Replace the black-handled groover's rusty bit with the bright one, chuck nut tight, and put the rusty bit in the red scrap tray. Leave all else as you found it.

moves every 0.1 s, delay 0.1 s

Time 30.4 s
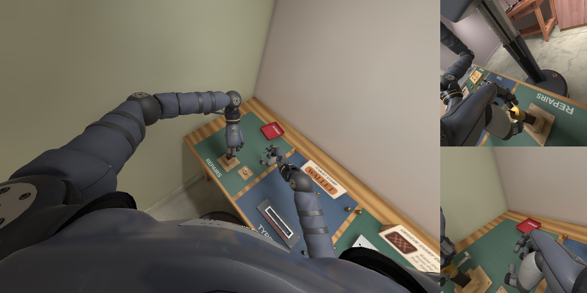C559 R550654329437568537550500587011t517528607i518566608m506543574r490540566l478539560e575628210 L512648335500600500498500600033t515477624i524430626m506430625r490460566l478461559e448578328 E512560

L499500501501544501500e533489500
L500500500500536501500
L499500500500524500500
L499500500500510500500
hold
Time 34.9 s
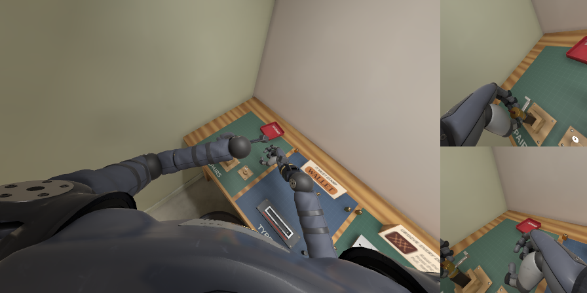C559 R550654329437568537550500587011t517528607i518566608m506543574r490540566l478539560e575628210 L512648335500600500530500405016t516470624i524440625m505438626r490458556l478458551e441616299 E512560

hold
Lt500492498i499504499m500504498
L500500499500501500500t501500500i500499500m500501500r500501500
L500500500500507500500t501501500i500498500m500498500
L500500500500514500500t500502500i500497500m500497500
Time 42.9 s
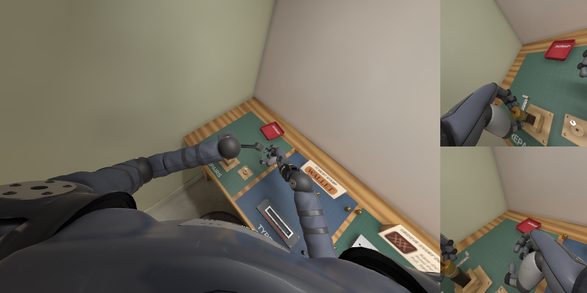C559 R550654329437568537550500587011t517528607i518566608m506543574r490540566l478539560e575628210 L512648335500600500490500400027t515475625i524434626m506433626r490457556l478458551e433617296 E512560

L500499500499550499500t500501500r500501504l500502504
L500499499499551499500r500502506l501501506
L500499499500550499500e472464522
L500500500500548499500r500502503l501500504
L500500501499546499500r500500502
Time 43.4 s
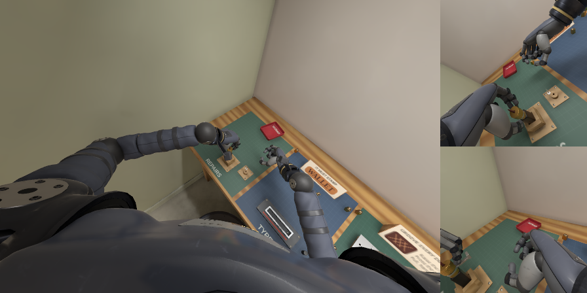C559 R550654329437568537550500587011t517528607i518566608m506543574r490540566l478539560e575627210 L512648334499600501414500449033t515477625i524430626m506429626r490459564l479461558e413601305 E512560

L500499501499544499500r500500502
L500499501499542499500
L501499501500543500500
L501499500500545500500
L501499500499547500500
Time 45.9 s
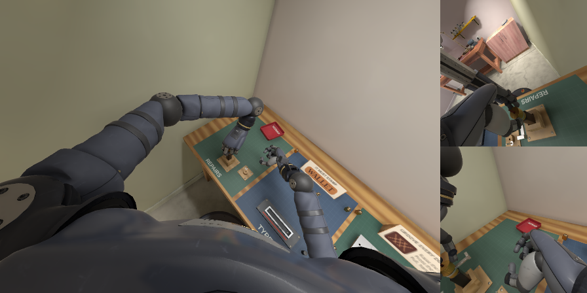C559 R550654329437568537550500587011t517528607i518566608m506543574r490540566l478539560e575628210 L512648335500600500566500575020t515472625i524437626m506436626r490460566l479461559e462578327 E512560

L500500500500499500500t501493498i499503499m500503498r500500499
L500501500500497500500t501485496i499504498m500504497r500500497l500500497
L500500500500490500500t502481494i499506497m500507496
L500500500500480500500t502483495i499507497m500507497r500500497l501500497
L500500500500466499500i498509497m500508497r500500497l501499498
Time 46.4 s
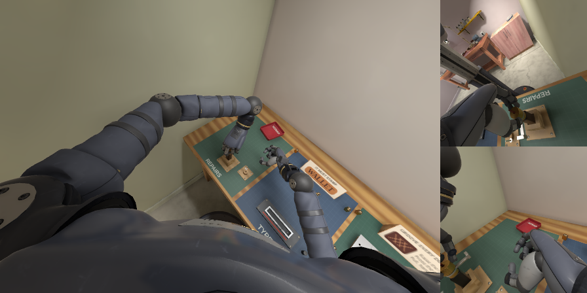C559 R550654329437568537550500587011t517528607i518566608m506543574r490540566l478539560e575628210 L512648335499600500557500582018t515470624i524438625m506437625r490460564l479460557e461578327 E512560

L499500499500456499500l501499498e469508501
L499500499500452500500r500500497l500500498
L499500500500451500500r500500497l500500498
L500499500500450500500e454508494
L500499499500450499500r500499497l500499498
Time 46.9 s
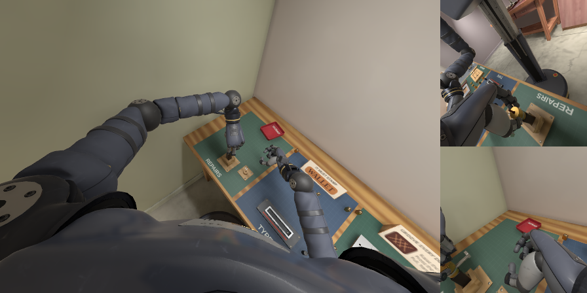C559 R550654329437568537550500587011t517528607i518566608m506543574r490540566l478539560e575628210 L512648335499600500476500597018t515470624i524438625m507437625r490460559l479460554e445583326 E512560

L500500500500451499500
L500500500500451500500
L500500500500452500500r500499499l500499498e460499487
L500500500500453500500
L500500500500455500500e472506484
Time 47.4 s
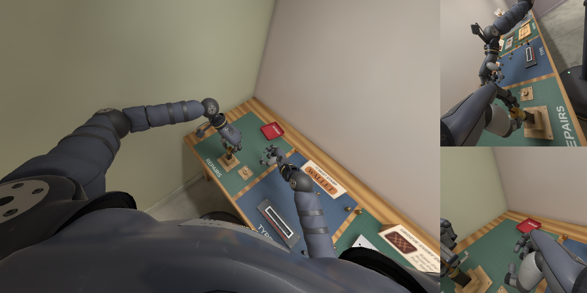C559 R550654329437568537550500587011t517528607i518566608m506543574r490540566l478539560e575628211 L512648335499600500408500539018t515470624i524438625m507437625r490459557l478458551e421586320 E512560

L500500500500457499500m499508497r499499499e479519479
L500499500500458499500
L500499500500457500500e494523480
L500499500500456501500
L500499500501454501500
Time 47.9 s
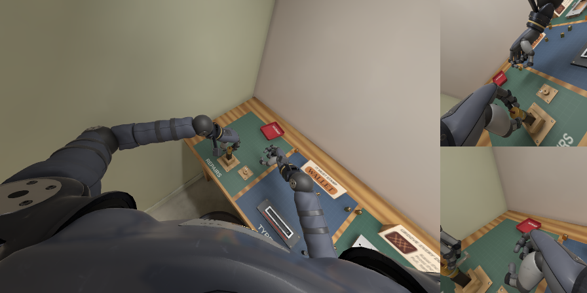C559 R550654329437568537550500587011t517528607i518566608m506543574r490540566l478539560e575628210 L512648334500600499408500460018t515470624i524438625m506437625r490458556l478458551e411594310 E512560

L500499501501451500500
L500498501500450500500
L500498501500450501500
L501499500500450501500e547526488
L501499500500452501500
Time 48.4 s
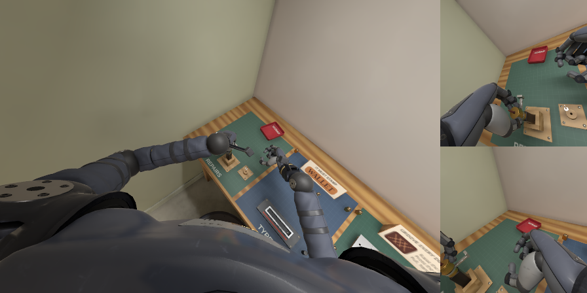C559 R550654329437568537550500587011t517528607i518566608m506543574r490540566l478539560e575628210 L512647335501600500476500403018t515470624i523438625m506438625r490458556l478458551e424611300 E512560

L501499500500460502500
L500500499500470502500
L500500499500484501500
hold
hold
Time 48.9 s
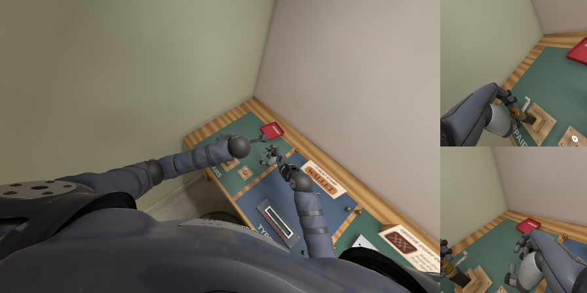C559 R550654329437568537550500587011t517528607i518566608m506543574r490540566l478539560e575628210 L512647335501600500531500405018t515470624i523438625m506438625r490458556l478458551e442619295 E512560

L499501500500501501500t501489497i499505498m500505498
L500502500500504500500t500498500i500501500m500501500
L500501500500511500500t500501500i500499500m500499500
L500500499500519500500t500502500i500498500m500498500e479493508
L499500500500532500500t500503500i500497500m500496500
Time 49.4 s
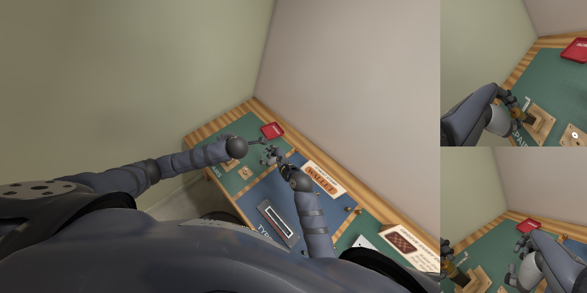C559 R550654329437568537550500587011t517528607i518566608m506543574r490540566l478539560e575628210 L512648335500600500519500402021t515472625i524437626m506436626r490458556l478458551e440618295 E512560

L499500500500544500500t500505500i500494500m500493500r500500501l500500501
L499500500500549500500t500505500i500494500r500500503l500502504e453475514
L500500500499550500500t500503500r500501504l501503504
L500500499499550500500r500502507l500501504
L500499500499550499500l501500502
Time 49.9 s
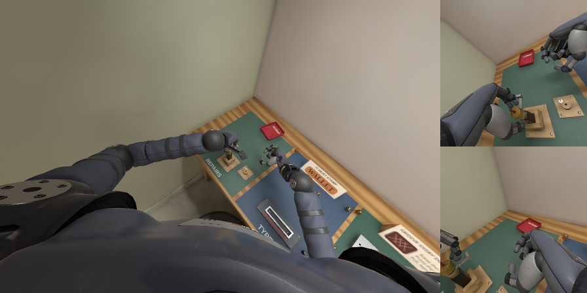C559 R550654329437568537550500587011t517528607i518566608m506543574r490540566l478539560e576628210 L512648335499600500440499420033t515477624i524430625m506429626r490458559l478460554e420607302 E512560

L500499500499547499500r500500504l500500502
L500499500500544499500r500500502e491462525
L500499501500543499500r500500502l500500502
L500499502499542499500
L501500501499542499500l501500502
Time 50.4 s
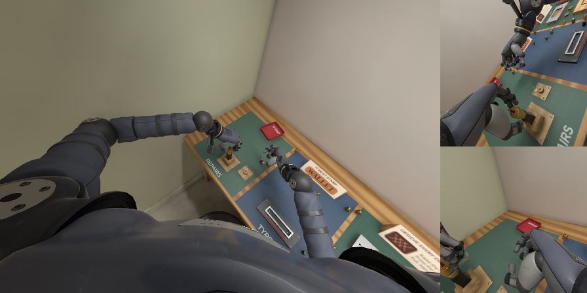C559 R550654329437568537550500587011t517528607i518566608m506543574r490540566l478539560e575628210 L512648335499600501400499493033t515477624i524429625m506429626r490460565l478460557e412589314 E512560

L501500500499544500500
L500499500500546500500
L501499500500548499500l500500501
L501499500500549499500
L501499500500550500500
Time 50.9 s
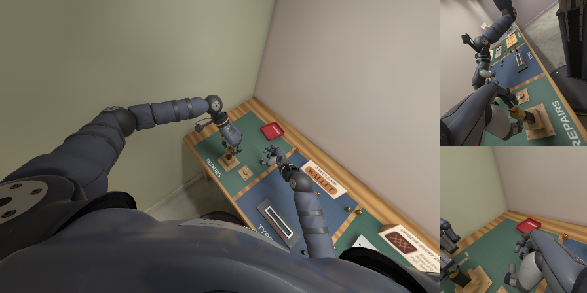C559 R550654329437568537550500587011t517528607i518566608m506543574r490540566l478539560e575628210 L512648335500600500430500571033t515477624i524429625m506429626r490460566l478460559e425585322 E512560

L500500500500550501500
L500500500500550501500e548486510
L500500500500550501500
L500500500501550500500e541488504
L500501500501548500500
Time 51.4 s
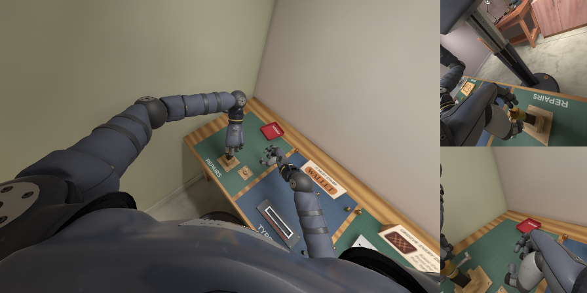C559 R550654329437568537550500587011t517528607i518566608m506543574r490540566l478539560e575628210 L512648335500600499516501599033t515477624i524429625m506429626r490460566l478460559e450581327 E512560

L500500501501540501500
L500500500500530501500
L499500500500517501500
Le503495501
hold
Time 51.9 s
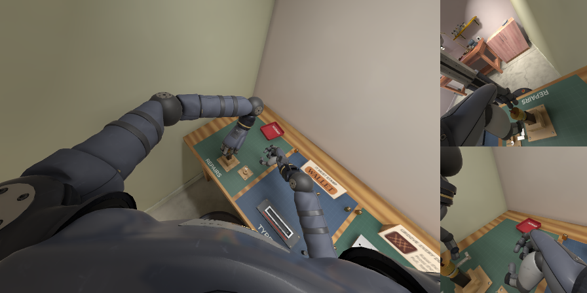C559 R550654329437568537550500587011t517528607i518566608m506543574r490540566l478539560e575628210 L512648335499600500567501575033t515477624i524429625m506429626r490460566l478460559e462578327 E512560

hold
Lt500495500i500505500m500506500
hold
Lt500495500i500505500m500506500
Lt500495500i500506500m500506500
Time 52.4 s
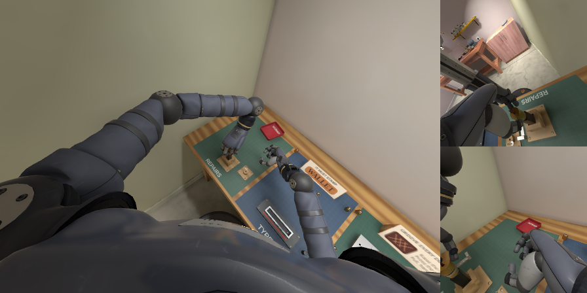C559 R550654329437568537550500587011t517528607i518566608m506543574r490540566l478539560e575628210 L512648335499600500566500575024t515473624i524434626m506434626r490460566l478460559e462577328 E512560

Lt500496500i500505500m500506500
L500500500500499500500t500501500i500506500m500503500
Lt500497499i500502499m500502498
L500501500500497500500t501490497i499503498m500504497r500500499l501500499
L500501500500489500500t502483495i499504498m500506497r500500497l501500497
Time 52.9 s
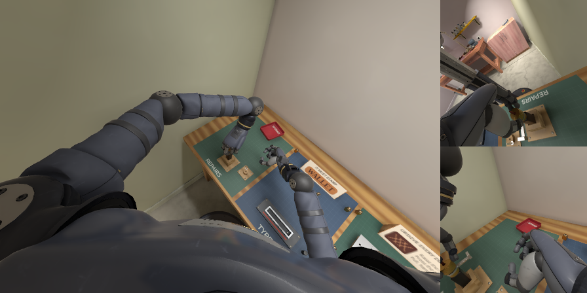C559 R550654329437568537550500587011t517528607i518566608m506543574r490540566l478539560e575628210 L512648335499600500565500576020t515473625i524439626m506438625r490460566l478460559e462577328 E512560

L500500500500479500500t501487497
L499500500500467499500r500500497
L499500500500456499500m500506498r500500497l501499498e469507501
L499500500500451500500i499506498l501499498
L500500500500451500500t501486496i499506498r500500497l500499498
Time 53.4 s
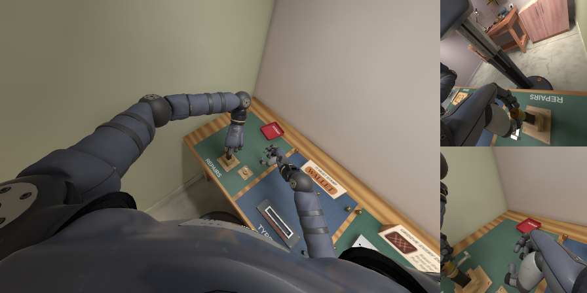C559 R550654329437568537550500587011t517528607i518566608m506543574r490540566l478539560e575628210 L512648335500600500513500599018t515471624i524438625m506438625r490460562l479460556e453580327 E512560

L500500500500451500500t502485496i499507498m500508497r500499497l500500498
L500500500500451500500t502484495l500500498e453506492
L500500500501451499500r500499497l500499498
L499500500501450499500i498508498l500499498
L499500500500451499500
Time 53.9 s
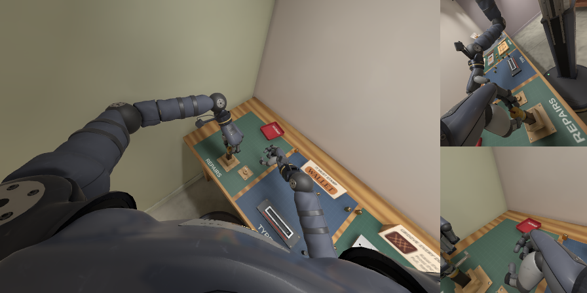C559 R550654329437568537550500587011t517528607i518566608m506543574r490540566l478539560e575628210 L512648335499600500428499569017t515470624i524438625m507438625r490459558l478459552e430584324 E512560

L500500500500453500500t502485496r500499499e466496489
L500500499500455500500e473503486
L500500499500457500500e479523476
L500500500501457500500e487533472
L499499500501456500500
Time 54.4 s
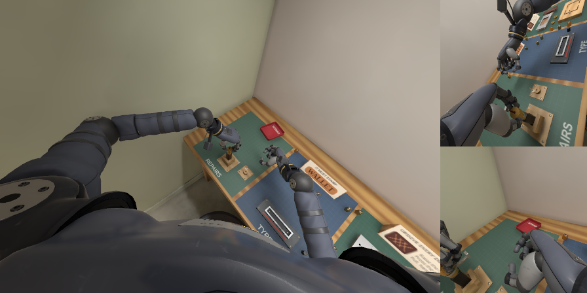C559 R550654329437568537550500587011t517528607i518566608m506543574r490540566l478539560e575628210 L512648335500600499400500490017t515470624i524438626m507438625r490458556l478458551e413588315 E512560

L499499500501455500500
L501499500501453501500
L502499500501451501500
L501499500501450500500
L501499500501450501500
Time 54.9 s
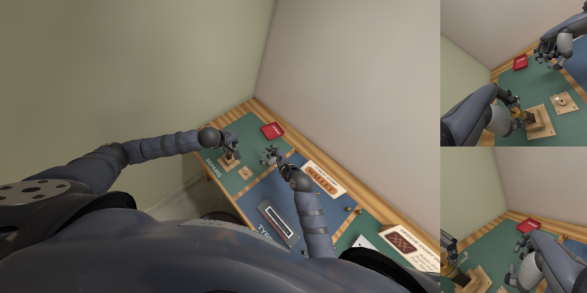C559 R550654329437568537550500587011t517528607i518566608m506543574r490540566l478539560e575628210 L512647335501600499444500417017t516470624i524438626m506438625r490458556l478458551e416605303 E512560

L501499500500450501500e547526487
L501499500500453501500
L500499499501461501500
L500499499501472502500
L500500499500486501500
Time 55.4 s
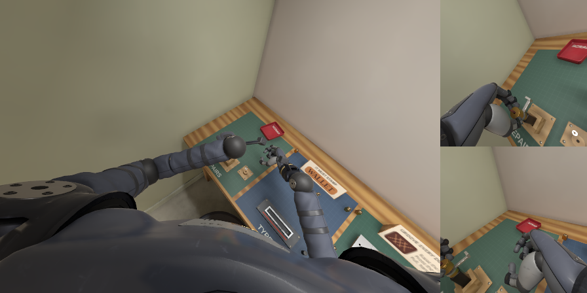C559 R550654329437568537550500587011t517528607i518566608m506543574r490540566l478539560e575628210 L512647335501600500523500403017t516470624i524438626m506438625r490458556l478458551e438618295 E512560

Lt500489497i499506498m499506498r500499499
Lt500490497
hold
Lm500505498
hold
